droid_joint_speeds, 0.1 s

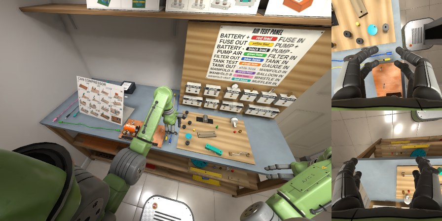R joints 47 -24 84 61 117 151 -17, 357 -495 148, 8 -9 -99, 4 100 -9, 126, tips 18 -74 147, 18 74 147, -18 74 147, -18 -74 147. L joints -11 -16 90 41 75 -147 66, 489 51 162, -1 -26 -97, -98 17 -4, 38, tips 19 27 146, 18 -26 146, -18 -27 146, -18 27 147. Torso joints 754. Base. Camera 109 16 739, 65 15 -74, 23 -97 0

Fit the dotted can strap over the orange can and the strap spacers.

[0.01, 0.00, 0.00, 0.00, 0.00, 0.00, -0.01, 0.00, 0.000, 0.000, 0.000, 0.000, 0.000, 0.000, 0.000, 0.000, 0.000, 0.000, 0.000, 0.000, -0.83, 0.49, -0.35, -0.19, -0.73, 0.31, 0.31, 0.70, 0.000, 0.000, 0.000, 0.000, 0.000, 0.000, 0.000, 0.000, 0.000, 0.000, 0.000, 0.000, 0.000, 0.000, 0.000, 0.00]
